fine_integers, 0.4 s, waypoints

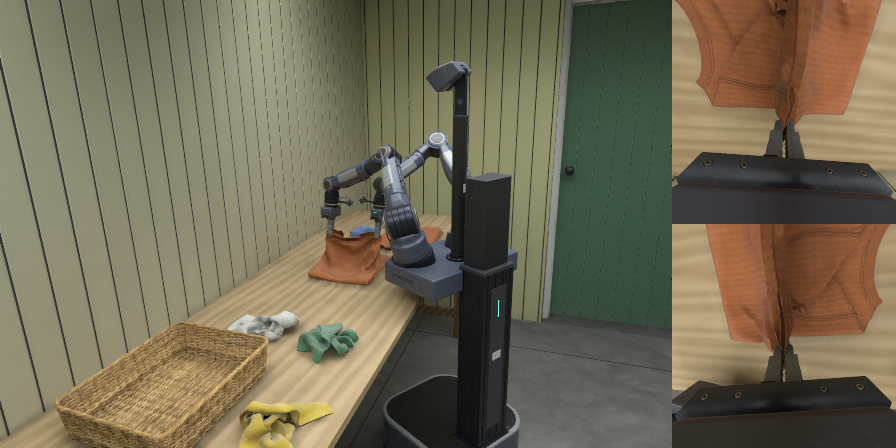R 381 62 965, -2 19 -98, 53 -83 -17, 3. L 572 182 964, 0 11 -99, -52 85 9, 4. Base. Camera -1216 1334 1612, 80 -53 -28, -56 -82 -5
38093,6219,96513,-28362,-8213,-468,344,57205,18187,96393,-8456,29897,1629,378,0,0,0

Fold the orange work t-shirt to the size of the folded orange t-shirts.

38037,6393,96532,-28370,-8221,-458,89,57150,18377,96399,-8463,29906,1614,150,710,-1288,3
